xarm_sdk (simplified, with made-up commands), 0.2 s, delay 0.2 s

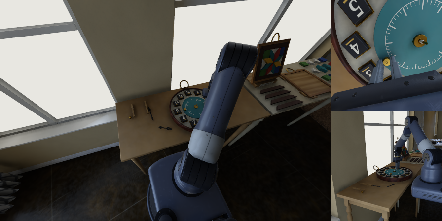R 454 -324 53, 0 1 -100, 31 95 1, 18. Base. Camera 10 130 734, 56 -18 -81, -30 -95 0
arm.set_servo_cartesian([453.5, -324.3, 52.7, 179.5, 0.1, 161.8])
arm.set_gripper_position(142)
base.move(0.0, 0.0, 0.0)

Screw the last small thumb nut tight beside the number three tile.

arm.set_servo_cartesian([454.1, -323.6, 52.5, 179.6, 0.1, 119.5])
arm.set_gripper_position(0)
